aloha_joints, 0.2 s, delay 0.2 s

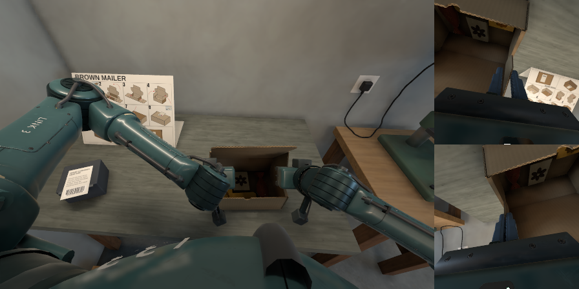R joints 42 39 -66 125 19 -79 61, 458 -92 153, 66 18 -73, -24 97 2, 2. L joints 82 29 -110 132 33 -101 124, 395 116 161, 65 18 -74, -28 96 -1, 18. Torso joints 379. Base. Head 15 46. Camera 107 21 588, 67 18 -72, 26 -96 0
[1.432, 0.506, -1.928, 2.307, 0.569, -1.759, 2.163, 0.16, 0.737, 0.683, -1.148, 2.186, 0.326, -1.376, 1.059, 0.02, 0.379, 0.000, 0.000, 0.000, 0.266, 0.801]

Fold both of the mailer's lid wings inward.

[1.475, 0.640, -1.932, 2.438, 0.585, -1.735, 2.083, 0.25, 0.705, 0.698, -1.157, 2.196, 0.269, -1.339, 1.080, 0.00, 0.379, 0.000, 0.000, 0.000, 0.265, 0.801]
